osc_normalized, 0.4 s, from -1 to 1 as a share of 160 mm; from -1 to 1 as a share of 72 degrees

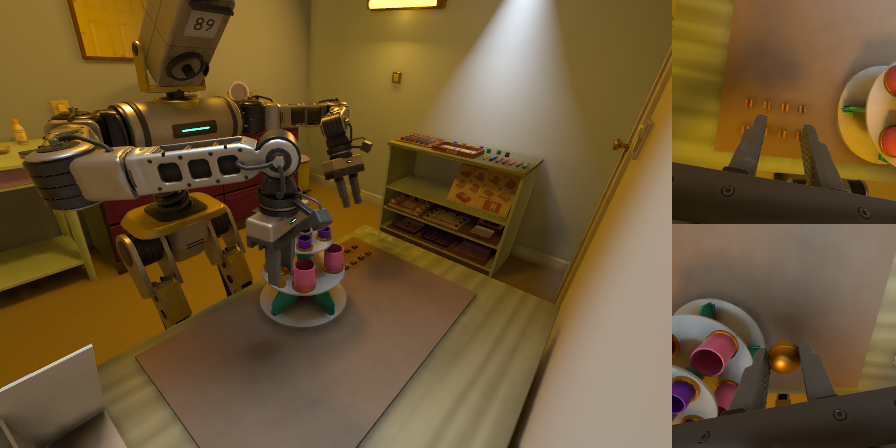R 541 -131 209, 0 0 -100, 21 -98 0, 29. L 428 249 192, 42 -6 -91, -15 -99 0, 35. Base. Camera 883 -454 547, -52 72 -46, 79 61 6

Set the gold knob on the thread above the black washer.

[-0.237, 0.429, 0.283, -0.002, -0.005, 0.183, 0.55, 0.000, 0.000, 0.000, 0.000, 0.000, 0.000, 0.37, 0.000, 0.000, 0.000]
